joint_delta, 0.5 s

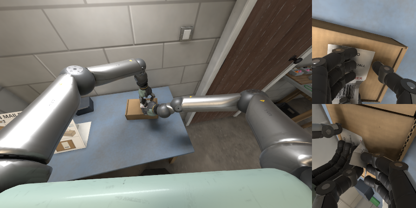R joints 70 31 -102 109 -20 -43 -57, 566 45 109, 59 46 -66, -74 -1 -67, 4, tips 0 -10 145, 23 4 146, 0 11 150, -23 6 146. L joints 87 6 -107 56 -68 10 -117, 638 29 92, 2 -12 -99, 18 -98 12, 25, tips 0 23 145, 23 -20 145, 0 -20 146, -23 -20 146. Torso joints 785. Base. Head -3 52. Camera 129 -4 705, 61 -3 -79, -5 -100 0

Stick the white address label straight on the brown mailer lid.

R497507494534505474503512t500493500i500511500m500505496r500509500 L491499498493509505493503t500500500i500496503m500497502r500498501 B500500500 E499499
